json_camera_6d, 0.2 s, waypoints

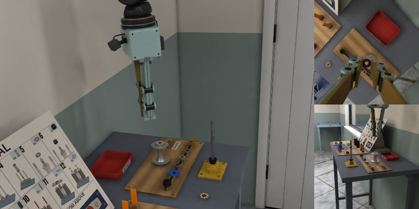R -27 16 1081, 9 93 36, -28 -33 90, 23. Camera 612, -6 -93 -37
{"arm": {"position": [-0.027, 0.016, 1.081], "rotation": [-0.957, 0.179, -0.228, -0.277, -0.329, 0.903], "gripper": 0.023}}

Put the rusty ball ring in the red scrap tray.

{"arm": {"position": [-0.080, 0.039, 1.099], "rotation": [-0.990, 0.101, -0.094, -0.125, -0.363, 0.923], "gripper": 0.016}}
